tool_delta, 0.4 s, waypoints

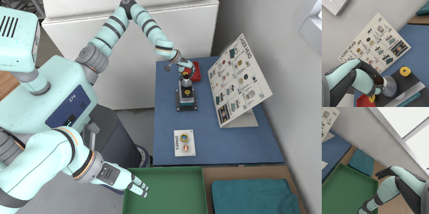R -135 449 83, 0 100 0, 91 0 -41, 81, tips 13 -10 103, 18 89 104, 3 90 105. L 61 599 598, -1 100 0, -99 -1 -11, 22, tips 13 -22 105, 18 -56 106, 3 -56 105. Base. Camera 801, -9 82 57, 99 11 0

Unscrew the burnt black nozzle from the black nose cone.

R500501500 L500499500501500399484t502483495i499513496m500505499 B500500500
